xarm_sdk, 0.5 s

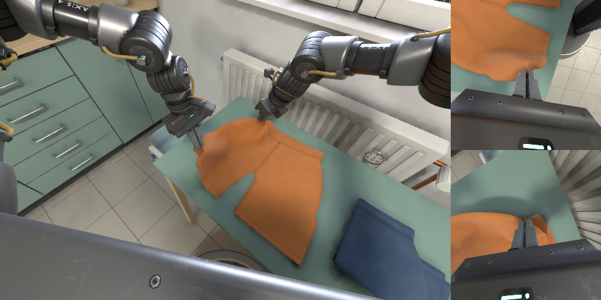R 636 -19 72, 24 27 -93, 73 -68 0, 3. L 447 160 114, -13 -24 -96, -87 50 -1, 4. Base. Camera 122 14 563, 57 11 -81, 19 -98 0
right.set_servo_cartesian([636.0, -19.0, 72.2, -179.9, -21.2, 47.0])
right.set_gripper_position(20)
left.set_servo_cartesian([446.5, 159.8, 113.7, -179.6, -16.0, -120.0])
left.set_gripper_position(30)
base.move(0.0, 0.0, 0.0)

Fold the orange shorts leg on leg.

right.set_servo_cartesian([616.5, -52.0, 102.5, -180.0, -27.4, 47.2])
right.set_gripper_position(35)
left.set_servo_cartesian([415.3, 104.5, 169.7, -179.9, -11.8, -119.9])
